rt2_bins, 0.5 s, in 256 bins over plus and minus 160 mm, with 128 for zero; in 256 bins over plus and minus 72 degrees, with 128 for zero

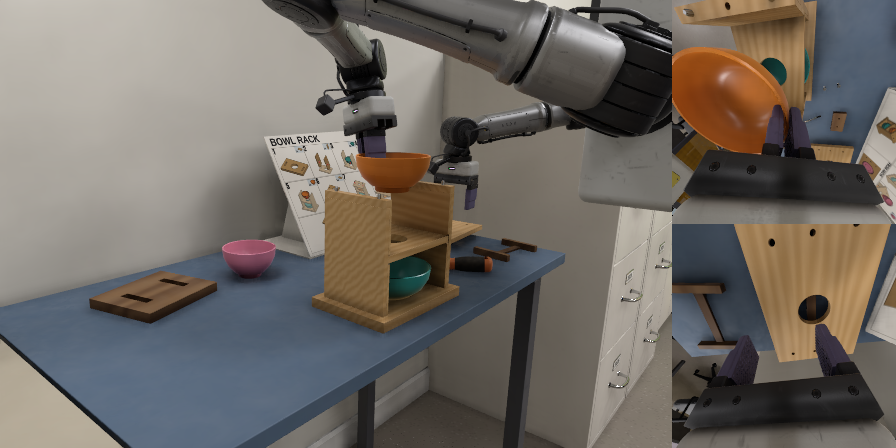R 468 -328 104, 0 0 -100, 100 -3 0, 71. L 446 94 251, -22 10 -97, 90 -38 -24, 7. Base. Camera -71 915 368, 57 -79 -24, -81 -59 1

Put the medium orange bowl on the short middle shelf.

0 128 128 128 128 128 128 62 128 128 73 127 125 128 255 128 128 128
